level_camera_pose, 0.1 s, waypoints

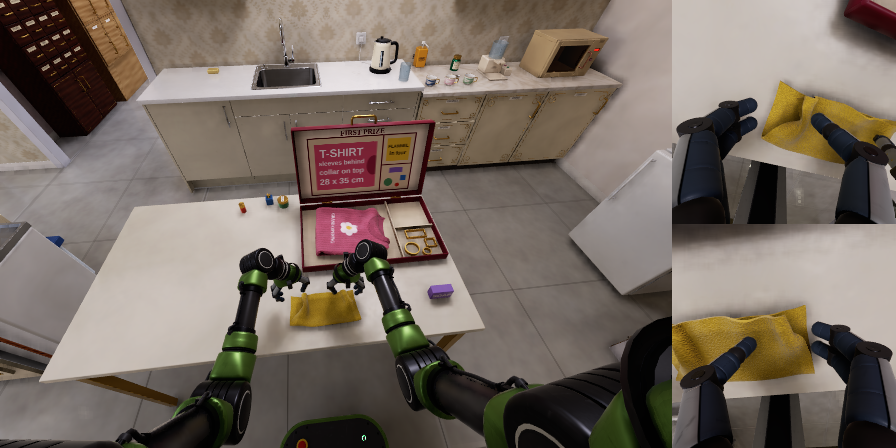R 35 875 446, 0 100 0, 100 0 9, 61, tips 0 -40 146, 12 38 147, -12 38 146. L -155 859 428, 0 100 0, 94 0 33, 59, tips 0 39 145, 12 -37 146, -12 -37 146. Base. Head -6 49. Camera 937, 0 75 66, 100 0 0
R509719361500600500600500509061t500500500i500500500m500500500 L461715357500600500594500533059t500500500i500500500m500500500 B500500500 E500500

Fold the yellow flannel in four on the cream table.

R506717360500600500600500509062 L457711356500600500591500542060
